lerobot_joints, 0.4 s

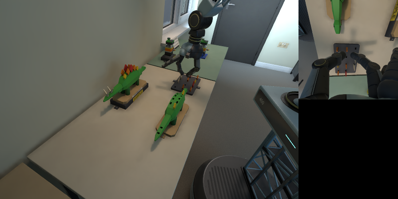R joints 29 19 -11 127 11 30 -28, 468 -318 143, 8 -2 -100, 93 -35 8, 12, tips 0 -19 176, 30 125 156, 0 16 177, -30 122 159. Torso joints 480. Base. Camera 586 510 569, 8 -79 -61, -99 -12 2
{"j1.pos": 29.5, "j2.pos": 19.3, "j3.pos": -10.7, "j4.pos": 127.2, "j5.pos": 11.0, "j6.pos": 29.7, "j7.pos": -28.1, "grip.pos": 8, "thumb_x.pos": 0.0, "thumb_y.pos": -19.1, "thumb_z.pos": 175.5, "index_x.pos": 30.3, "index_y.pos": 125.2, "index_z.pos": 156.4, "middle_x.pos": 0.0, "middle_y.pos": 16.4, "middle_z.pos": 177.5, "ring_x.pos": -30.3, "ring_y.pos": 122.2, "ring_z.pos": 159.3, "t1.pos": 480.3, "forward.pos": 0.0, "left.pos": 0.0, "turn_left.pos": 0.0}

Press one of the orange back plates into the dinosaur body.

{"j1.pos": 35.0, "j2.pos": 27.7, "j3.pos": -7.6, "j4.pos": 126.4, "j5.pos": 14.4, "j6.pos": 22.5, "j7.pos": -34.0, "grip.pos": 8, "thumb_x.pos": 0.0, "thumb_y.pos": -18.9, "thumb_z.pos": 175.3, "index_x.pos": 30.3, "index_y.pos": 124.2, "index_z.pos": 156.9, "middle_x.pos": 0.0, "middle_y.pos": 16.8, "middle_z.pos": 177.6, "ring_x.pos": -30.3, "ring_y.pos": 125.3, "ring_z.pos": 156.2, "t1.pos": 480.3, "forward.pos": 0.0, "left.pos": 0.0, "turn_left.pos": 0.0}
